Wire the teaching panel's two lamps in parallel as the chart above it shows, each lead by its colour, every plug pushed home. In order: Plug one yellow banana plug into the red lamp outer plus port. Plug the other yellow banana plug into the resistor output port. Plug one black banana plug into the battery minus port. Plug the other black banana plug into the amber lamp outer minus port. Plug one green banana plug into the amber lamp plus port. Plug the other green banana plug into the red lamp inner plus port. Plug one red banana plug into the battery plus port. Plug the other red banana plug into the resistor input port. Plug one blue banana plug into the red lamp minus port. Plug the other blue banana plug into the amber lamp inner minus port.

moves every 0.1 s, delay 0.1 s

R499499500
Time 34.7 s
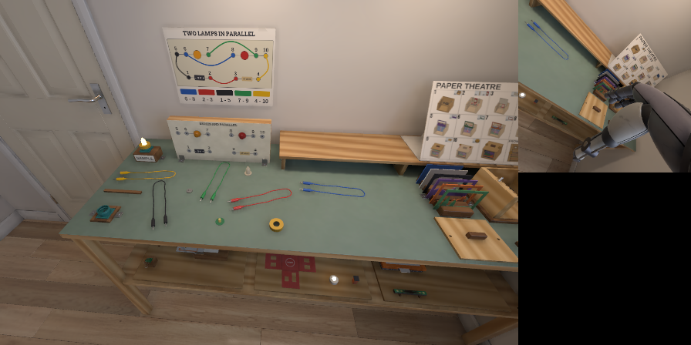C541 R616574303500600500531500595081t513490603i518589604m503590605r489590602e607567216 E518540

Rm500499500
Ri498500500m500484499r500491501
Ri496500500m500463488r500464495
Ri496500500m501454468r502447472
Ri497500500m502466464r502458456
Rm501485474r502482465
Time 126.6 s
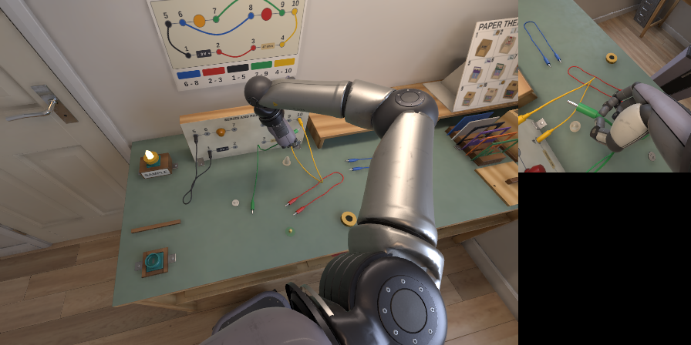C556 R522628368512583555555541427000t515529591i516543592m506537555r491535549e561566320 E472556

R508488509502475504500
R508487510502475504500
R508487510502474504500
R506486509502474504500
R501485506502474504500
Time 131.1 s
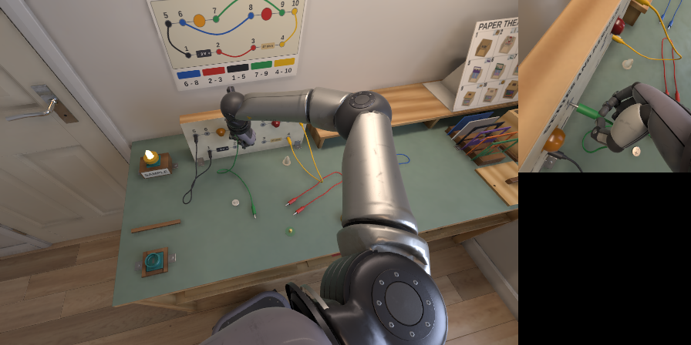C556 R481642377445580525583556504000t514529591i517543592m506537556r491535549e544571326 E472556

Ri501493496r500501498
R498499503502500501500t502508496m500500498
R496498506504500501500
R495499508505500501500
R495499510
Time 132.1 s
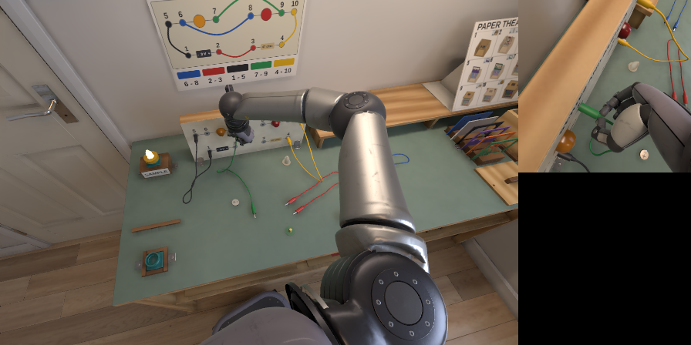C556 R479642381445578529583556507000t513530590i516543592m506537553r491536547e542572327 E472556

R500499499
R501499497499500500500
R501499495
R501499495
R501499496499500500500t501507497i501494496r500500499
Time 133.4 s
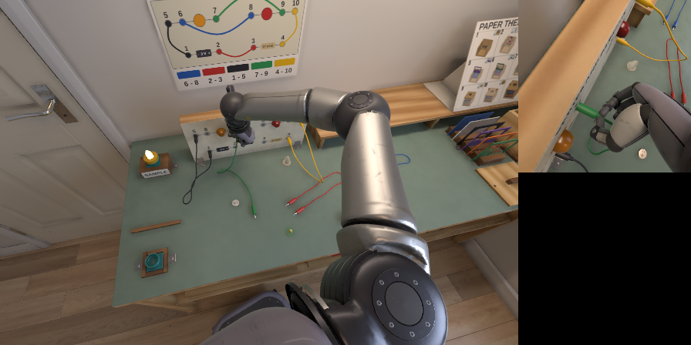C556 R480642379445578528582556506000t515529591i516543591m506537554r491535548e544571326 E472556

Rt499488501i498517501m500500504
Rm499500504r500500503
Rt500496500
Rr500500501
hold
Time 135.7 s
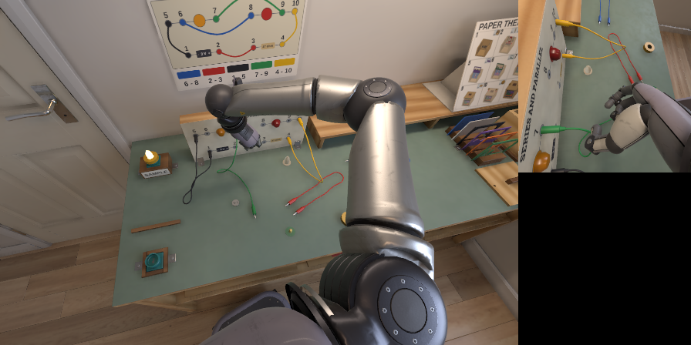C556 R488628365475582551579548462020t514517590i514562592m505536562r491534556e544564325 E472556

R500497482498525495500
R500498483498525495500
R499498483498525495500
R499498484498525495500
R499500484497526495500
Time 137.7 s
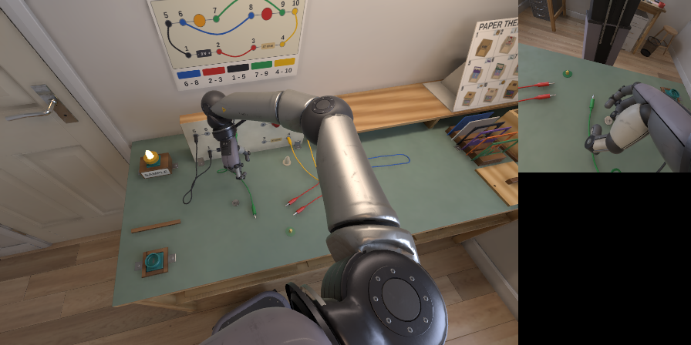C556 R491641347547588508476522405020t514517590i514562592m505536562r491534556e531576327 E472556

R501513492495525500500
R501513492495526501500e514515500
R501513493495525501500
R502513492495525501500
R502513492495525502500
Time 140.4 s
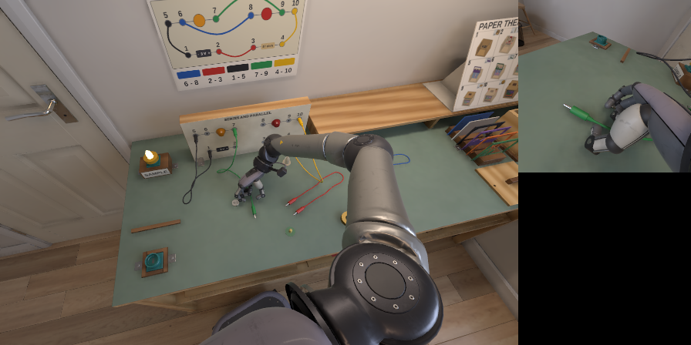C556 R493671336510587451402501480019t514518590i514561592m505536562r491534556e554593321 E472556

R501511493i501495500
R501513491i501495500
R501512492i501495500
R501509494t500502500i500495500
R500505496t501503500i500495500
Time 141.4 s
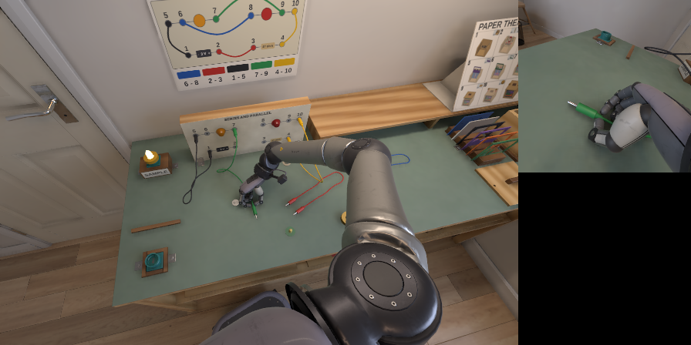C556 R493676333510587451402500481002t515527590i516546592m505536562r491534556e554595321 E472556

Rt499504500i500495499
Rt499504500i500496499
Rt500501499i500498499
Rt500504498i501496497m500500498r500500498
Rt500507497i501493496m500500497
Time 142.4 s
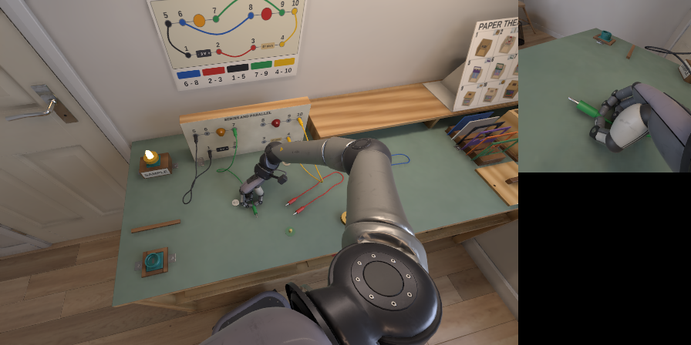C556 R493676333510587451402501481000t515529590i517542591m505536557r491534552e554595321 E472556

R499496499
R499489499r500500498
R499480499t500506498m500500498r500501498
R500470500500499500500t501504499i500496498m500501498
R500462502500497500500t500504499i499497498m500501500r500501499
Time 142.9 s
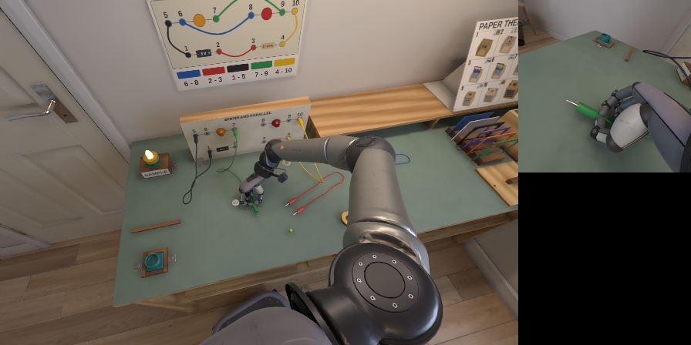C556 R493671333510587451402501480000t514529590i517542591m506537554r491535549e556592321 E472556

R500460505501493499500r500501500
R500463509501489499500i500496498m500500502
R500469513502484498500t501505498
R500476516502480497500t501504498
R500480518503477497500i501496498
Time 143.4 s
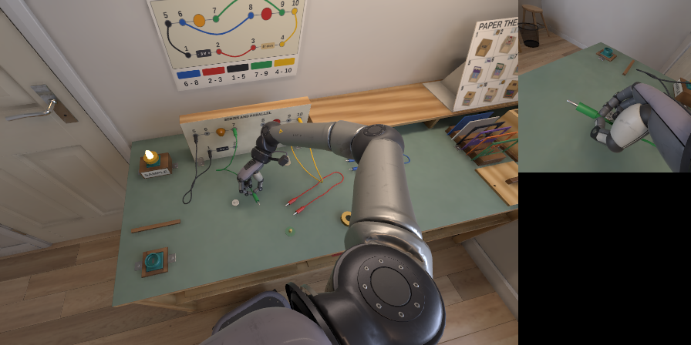C556 R494657337519587455406503465000t514529591i516542592m506537555r491536549e554586323 E472556

R501483519503476497500r500500501
R501484520503475497500
R501485520504475497500
R501485519504475497500
R501484519504475498500
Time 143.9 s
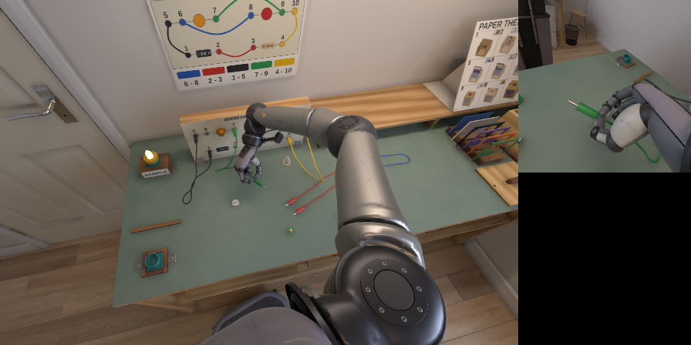C556 R495651346536588468423508436000t514529591i516542592m506537555r491536550e541584326 E472556

R501484519504475498500
R501484519504475498500m500500501
R502484519505475499500r500499500
R502484519505475499500
R503484518505475499500
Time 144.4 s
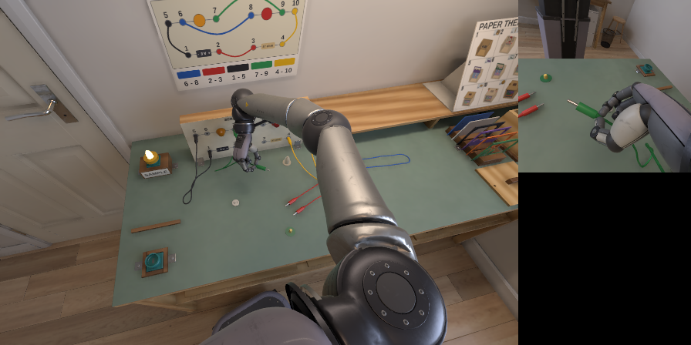C556 R496646354545589488450514415000t514529591i516542592m506537556r491535550e530582327 E472556

R502484518504475499500
R502484518504475500500
R503485518504475500500
R503485519505475501500
R503484519505475501500
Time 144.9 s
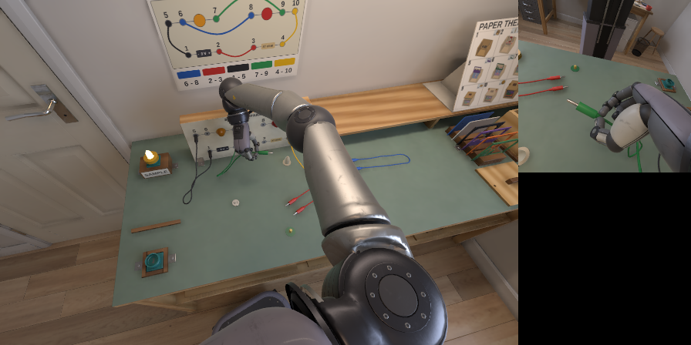C556 R498640363545589509481519404000t514529591i516542592m506537556r491535550e522579326 E472556

R503484519505475501500
R503484518504475501500
R503484518504475501500
R504484518504475502500
R504484519504475502500
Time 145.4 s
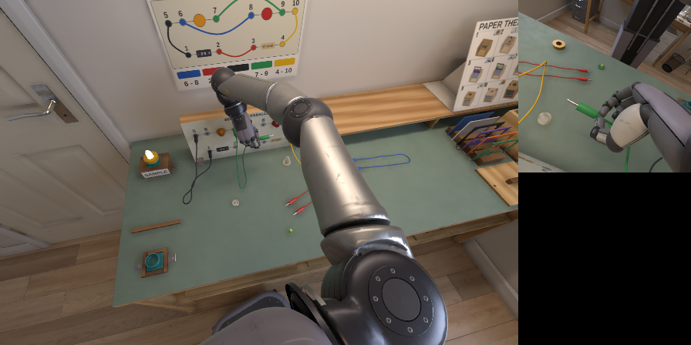C556 R499634371537589528515524404000t514529591i516542592m506537556r491535550e521574326 E472556

R505484519504475502500
R505485518503475502500
R506486516502475502500
R509488512500475501500
R513490507498476500500
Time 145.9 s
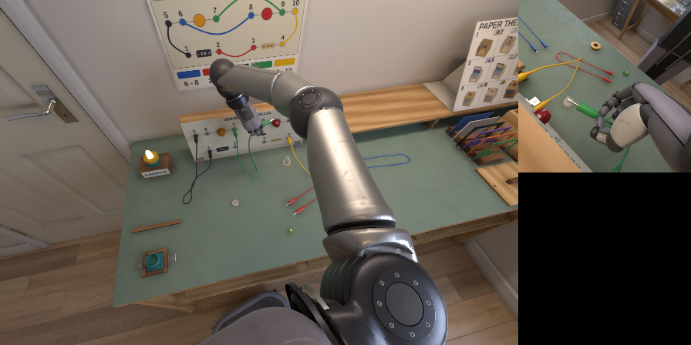C556 R501629379522588541545528415000t514529591i516542592m506537556r491535550e525569326 E472556

R517493502495476499500e524494501
R520495497493477497500e525494500
R522497494492477495500
R522498492492477494500
R522498491492477493500
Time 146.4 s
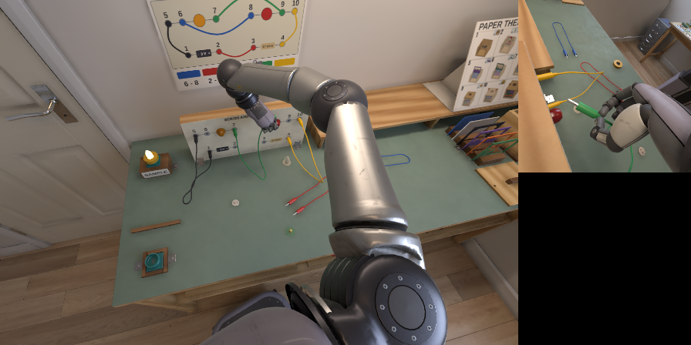C556 R508627379512591539571519433000t514529591i516542592m506537556r491535550e534566326 E472556

R523498491492478492500t501505498m500500499
R523498491493478492500t501506498i501495497r500501499
R523499491493478492500t501506497m500500498
R522499491494477491500i500495497r500501499
R522499491494477491500r500500499e521489494
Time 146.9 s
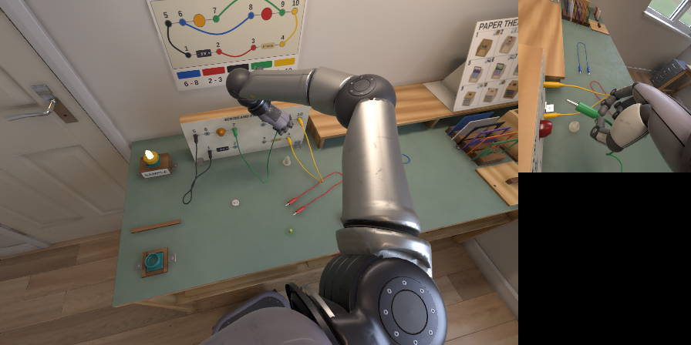C556 R518627376511594533590505457000t514529591i518542592m506537555r491536549e543563325 E472556

R522498491495477490500t501505498m500500499r500500499e520487493
R522498491495478490500t501506498e521488492
R523499491496478490500t501507497i501494496m500501499r500501499
R522499491496478490500i501493496
R520503494497480491500t501508496
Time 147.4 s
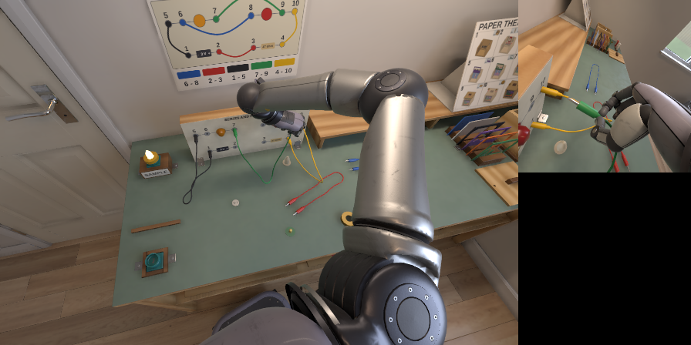C556 R527627373514594531599490487000t514529591i518542592m506538553r491536547e552559322 E472556

R516507498498482491500
R511515505499487493500t501507497i499494496
R505523513500491495500t501505498i498496497
R500529519500494497500t501504498i499497498m500499501r500499501
R496531522500497499500m500499502r500499502
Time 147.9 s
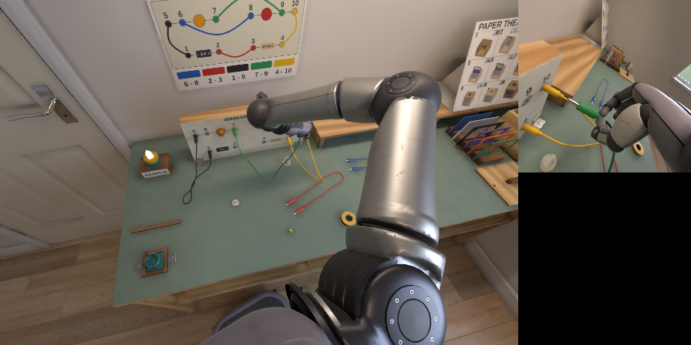C556 R531633376516593532598481505000t513529591i516542592m506538553r491536547e553561322 E472556

R496527519i501496497
R496520514t502505498i501495497
R497512508t502506498
Rt501504498i500496498
hold
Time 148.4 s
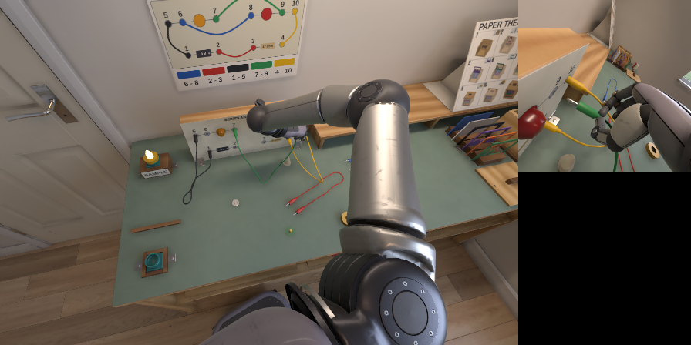C556 R530642381516593532598481507000t514529591i516542592m506537555r491536549e547565324 E472556

Rm500500501
hold
hold
R499499502500499500500
R499498506500498500500
R498498508499497500500
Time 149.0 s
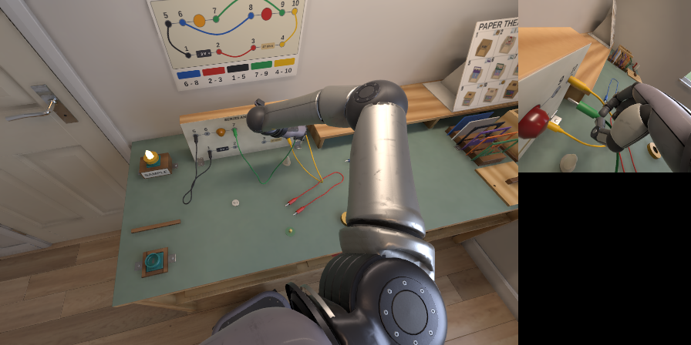C556 R530642383516593532598481507000t514529591i516542592m506537556r491536549e547566325 E472556

R498498509499497500500
R498499509500497500500
R498499509501497500500
R499499508502497500500
R499499506503497500500
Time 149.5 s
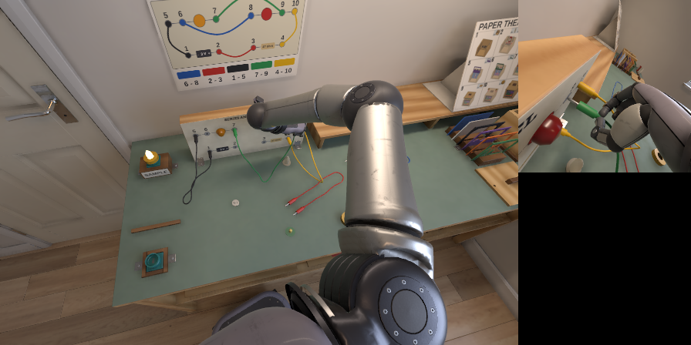C556 R529642387515593533598481511000t514529591i516542592m506537556r491536549e545566325 E472556

hold
R499499502
R499499501t501505498i501495497
Rt501506498m500500499
Rt502507497i501494496r500500499
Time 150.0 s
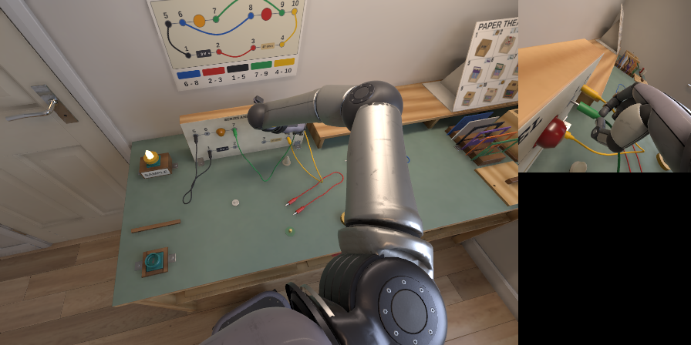C556 R529642388514593535597481513000t513529591i516542592m506537556r491536549e545566325 E472556

Rm500501498
Rt502508496i501493495r500500498
R498499501501499501500m500500498
R497498504503497501500i500492495r500501499
R496498507504496501500
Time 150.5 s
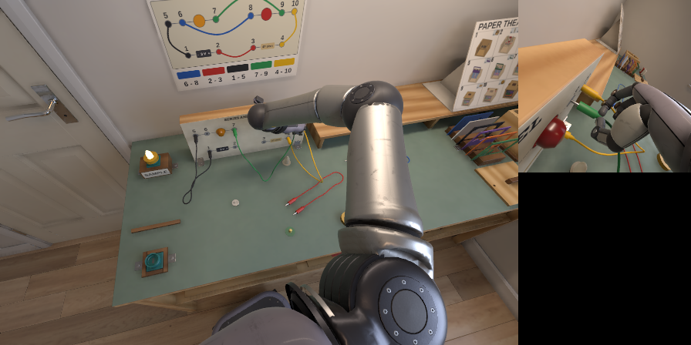C556 R529642388513592536597481514000t513529591i517543592m506537553r491536547e546566325 E472556

R496498509505496501500
R496499511
R496499512
R496499513501498500500
hold
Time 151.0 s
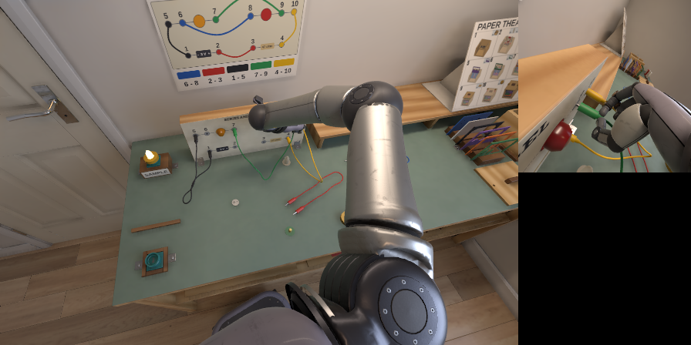C556 R528641391511591540597481516000t512529591i517543592m506537553r491537547e545567327 E472556

R496499510
R497499506
R497499502
R497499499500501500500
R497499498
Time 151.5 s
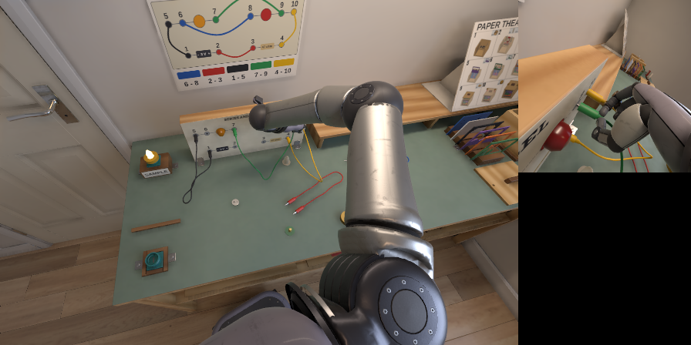C556 R528641390511591540597481517000t513529591i517543592m506537553r491537547e546566326 E472556

hold
R498499499
hold
hold
R498499503
R498499506501499500500
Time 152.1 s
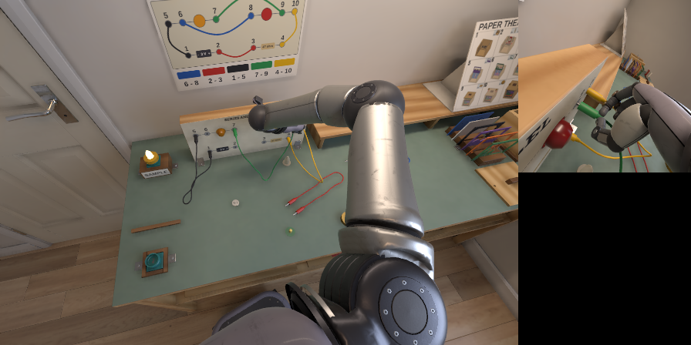C556 R528641389511591540597481516000t513529591i517543592m506537553r491537547e546566325 E472556

R498499510
R497499512
R496498512
hold
hold
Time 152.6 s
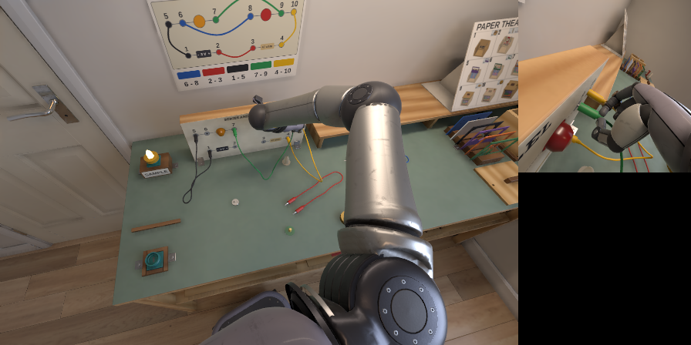C556 R528641392511591540597481517000t512529591i517543592m506537553r491537547e545567327 E472556

R496499508
hold
R497500508
hold
R498499508
R498499504
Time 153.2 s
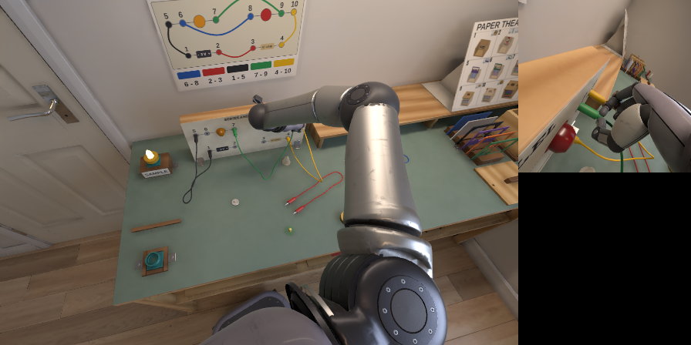C556 R528642392511591540597481517000t512529591i517543592m506537553r491537547e544567327 E472556

R498499499
R498499497
R499499495499501500500
hold
R499498496
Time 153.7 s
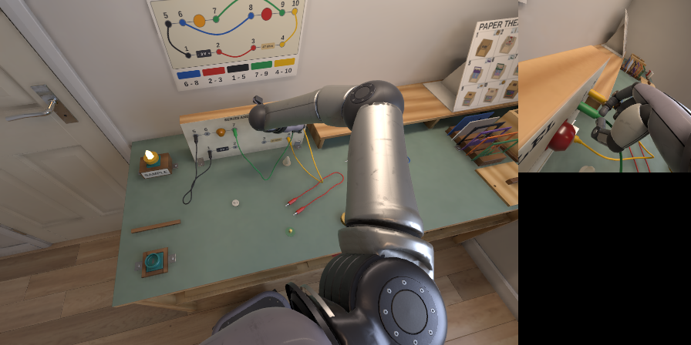C556 R528642390511591540597481516000t514529591i517543592m506537553r491537547e546566325 E472556

Rt501506497i500494496
Rt501505498m500500501
Rt501506497r500499501
Rt501507497i501494496
hold
Rt501504497i501498497m500500502r500500501
Rt500499499i499507499m500498503r500499504
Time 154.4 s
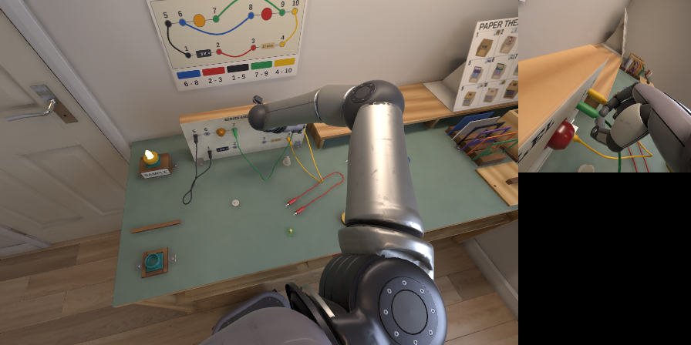C556 R528641390511591539597481516000t514529591i516543592m506537554r491536548e546566325 E472556

Rt500495500i498512500m499500505r500498506
Rt500494501i498512501m499500505r500498506
Rt500495500m500500505
Rt500498500i500502500m500500504r500500502
hold
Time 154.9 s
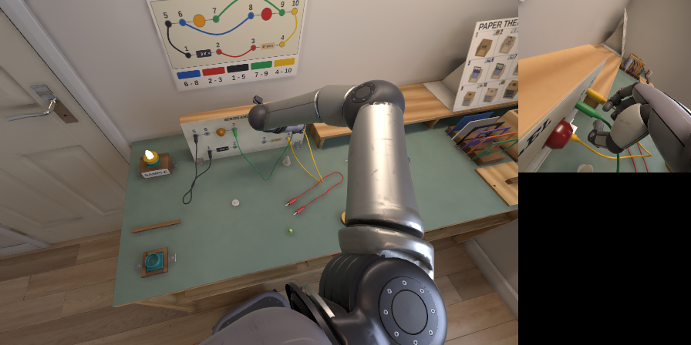C556 R528641389511591539597481516010t514523591i514555592m505536562r492533555e546566325 E472556

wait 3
R499497498
R499495497
R499489495
R498483492
R498475488
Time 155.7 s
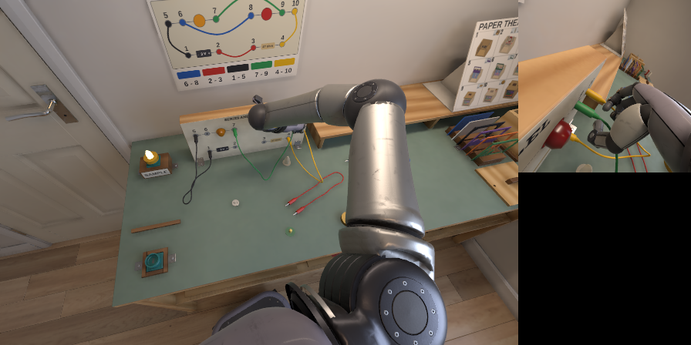C556 R528640389511591539597481516010t514523591i515555592m505536562r491534555e547564324 E472556

R499471482
R501470475
R503474468
R505481464e526492489
R506488464
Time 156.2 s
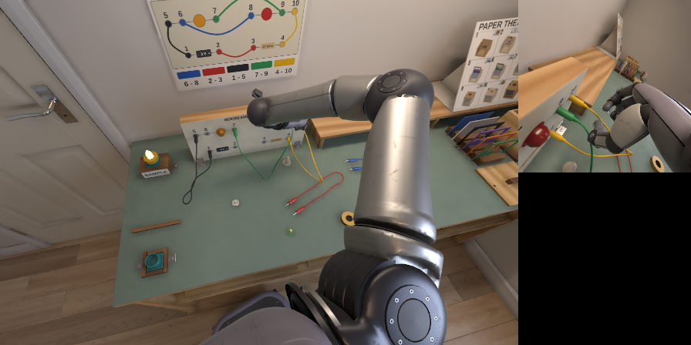C556 R528629380511591540597482516010t514523591i515555592m505536562r491534555e555558321 E472556

R505494470
R504497477
hold
hold
hold
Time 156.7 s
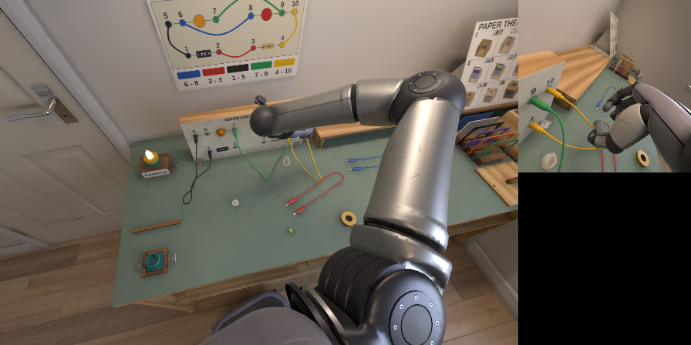C556 R530627371511591540597481516010t514523591i515555592m505536562r491534555e560558318 E472556

hold
hold
B501496499
B502484496
B504469491
B506456488
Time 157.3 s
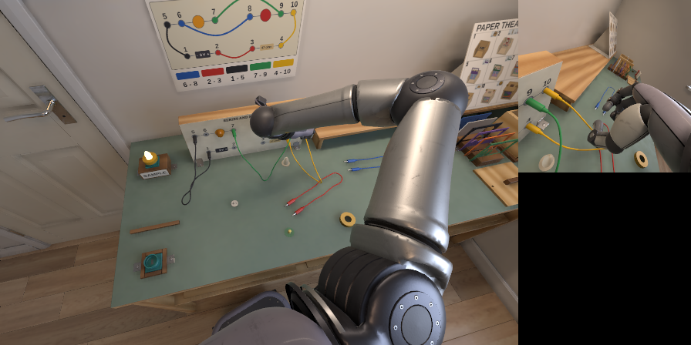C556 R531627371512591540597481516010t514523591i515555592m505536562r491534555e565558321 E472556

R505502502 B507448486
B506448486
B505455487
B504468490
B503484495
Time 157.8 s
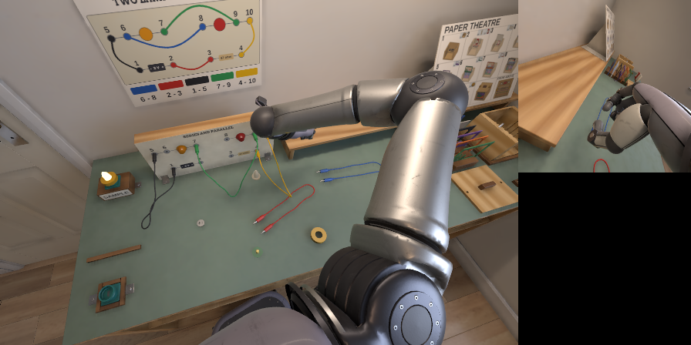C557 R530628370511591539597482516010t514523591i515555592m505537562r491534555e560558318 E472556

hold
hold
hold
hold
hold
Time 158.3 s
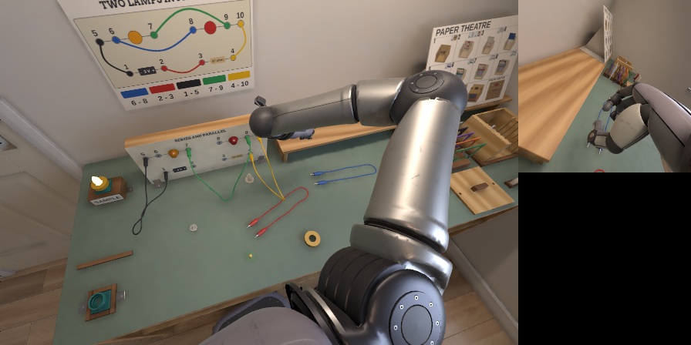C556 R531627371511591539597481516010t514523591i515555592m505537562r491534555e561558319 E472556

hold
hold
hold
E512503
E537507
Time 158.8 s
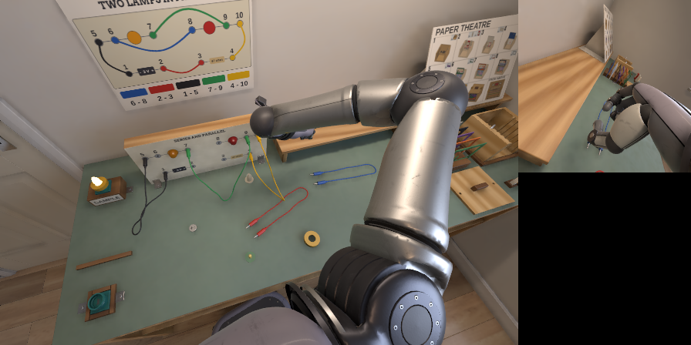C556 R531627370511591539597481516010t514523591i515555592m505537562r491534555e561558318 E472556

E563512
E576515
E565513
hold
hold
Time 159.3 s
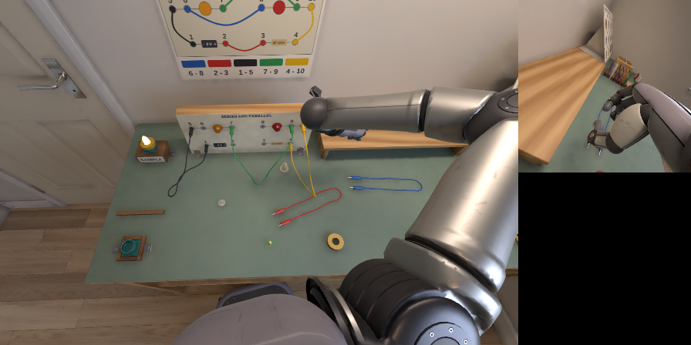C560 R571626355523591534597481486010t514523591i515555592m505537562r491534555e584557296 E490559

hold
hold
hold
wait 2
R498499498500498499500t499493501i499507500
R496499495500496498500
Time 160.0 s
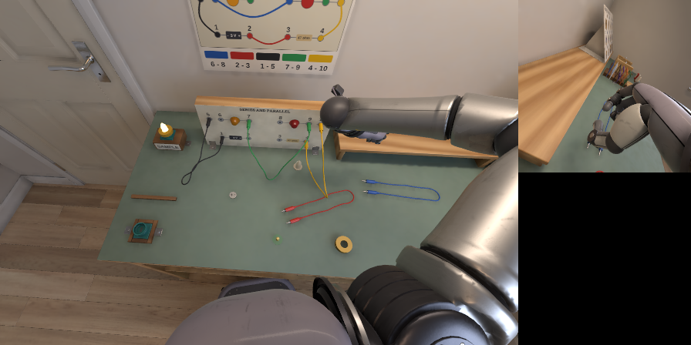C560 R575626352524591533597481482012t514522591i514557592m505537562r491534555e586557293 E492560

R492499491500492496500
R488500487500488495500t500498499
R484500483501484493500
R481500479501481491500
R479499478502479490500
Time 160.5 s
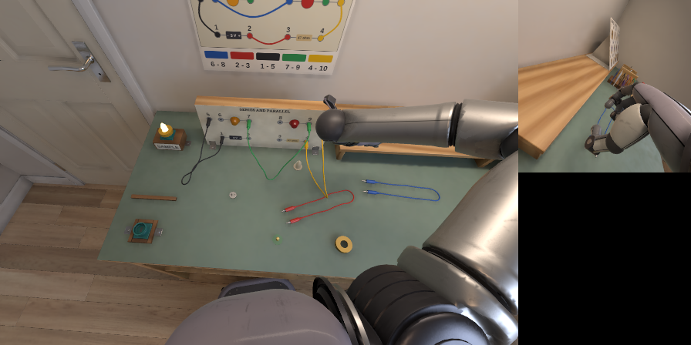C560 R571626348525589538597474499020t514517591i514562592m505537562r491534555e587556292 E492560

R478500477502479490500
R478500480503478490500
R478500483503478490500
R477500490504478491500
R477500496504478491500
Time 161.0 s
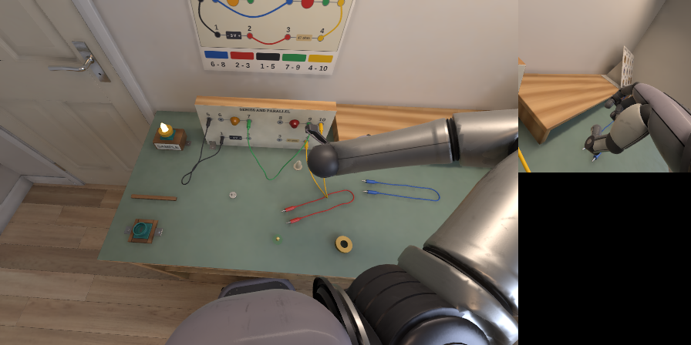C560 R562626341524584549588460525020t514517591i514562592m505537562r491534555e586554292 E492560

R476501503505478492500
R476502508505477493500
R478505511504477496500e494500505
R482508511502477499500
R488512509500478503500
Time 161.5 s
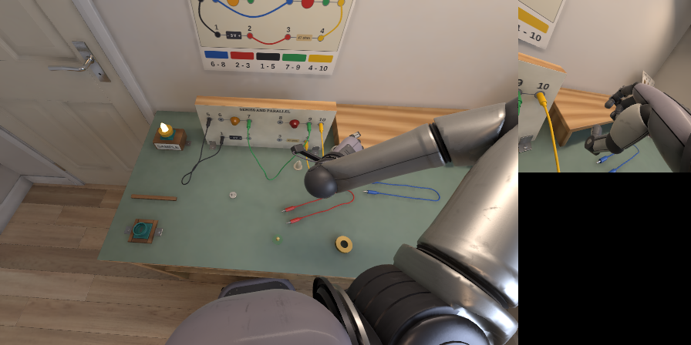C560 R554628344513579559573452548020t514517591i514562592m505537562r491534555e582553295 E492560

R493515506498478505500
R498518502496478507500
R501519497494477508500
R502520491493477508500
R502520485492477508500
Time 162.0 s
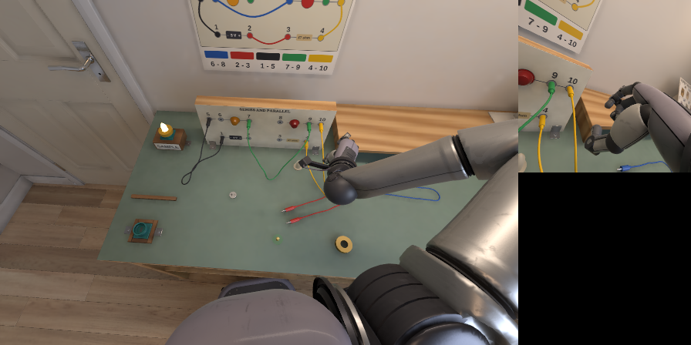C560 R552635345488582555559461571020t514517591i514562592m505537562r491534555e589553287 E492560

R500521479492478507500
R497521474492478507500
R494521470491478506500
R490521468490478506500
R486521466490478505500
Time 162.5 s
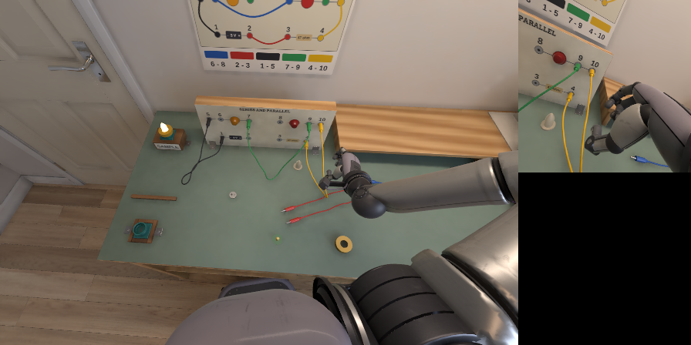C560 R550643335466586539537474589020t514517591i514562592m505537562r491534555e595552278 E492560

R483521465490478505500
R479521464490478504500
R476521463490478503500
R474522464489479503500e506513498
R474523465489479502500e507517498
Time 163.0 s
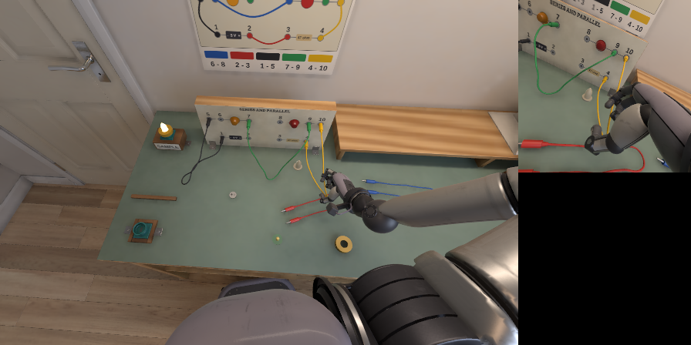C560 R542652320453587514509489599020t514517591i514562592m505537562r491534555e597555276 E492560

R477526469490481502500
R480530474492484501500
R485533481494489501500
R490533488496493500500
R495528494498496500500
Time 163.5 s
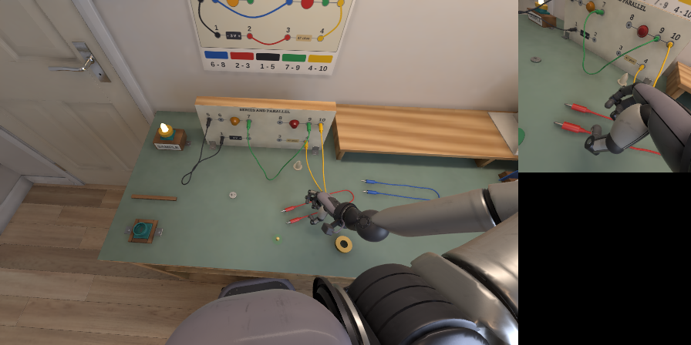C560 R534664309450587495489499599020t514517591i514562592m505537562r491534555e600567276 E492560

R498521497
R499512499
hold
hold
hold
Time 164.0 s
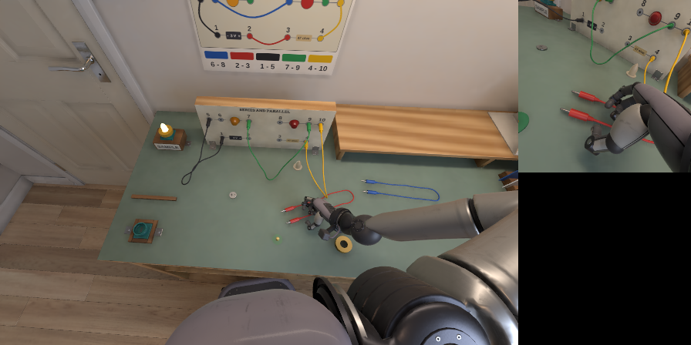C560 R534670309450587494487500599020t514517591i514562592m505537562r491534555e601573276 E492560

R499500500
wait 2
R498503500t500504500i500496500
R496507500t501505500i501495500
R493511500i501495500
R491513499i500495500e493512512
